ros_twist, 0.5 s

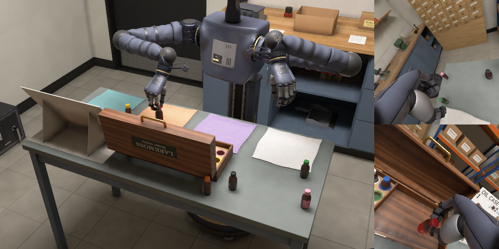R 486 -100 992, 0 0 -100, 100 6 0, 13, tips 15 32 124, 24 59 126, 6 60 125, -10 43 56, -22 42 51. L 361 378 1122, 0 0 -100, -65 -76 0, 36, tips 15 -22 125, 21 -73 125, 4 -73 125, -13 -73 122, -28 -74 110. Base. Camera 1613 860 1885, -67 -49 -56, -58 82 -1

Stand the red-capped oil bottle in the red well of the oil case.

right_twist: {linear: {x: -0.008, y: 0.206, z: -0.013}, angular: {x: 0.00, y: 0.02, z: 0.19}}
right_gripper: {position: 0.000}
right_thumb: {thumb_x: 0.000, thumb_y: 0.000, thumb_z: 0.000}
right_index: {index_x: 0.000, index_y: 0.000, index_z: 0.000}
right_middle: {middle_x: 0.000, middle_y: 0.000, middle_z: 0.000}
right_ring: {ring_x: 0.000, ring_y: 0.000, ring_z: 0.000}
right_little: {little_x: 0.000, little_y: 0.000, little_z: 0.000}
left_twist: {linear: {x: 0.000, y: 0.000, z: 0.000}, angular: {x: 0.00, y: 0.00, z: 0.00}}
left_gripper: {position: 0.036}
left_thumb: {thumb_x: 0.000, thumb_y: 0.000, thumb_z: 0.000}
left_index: {index_x: 0.000, index_y: 0.000, index_z: 0.000}
left_middle: {middle_x: 0.000, middle_y: 0.000, middle_z: 0.000}
left_ring: {ring_x: 0.000, ring_y: 0.000, ring_z: 0.000}
left_little: {little_x: 0.000, little_y: 0.000, little_z: 0.000}
cmd_vel: {linear: {x: 0.000, y: 0.000}, angular: {z: 0.000}}
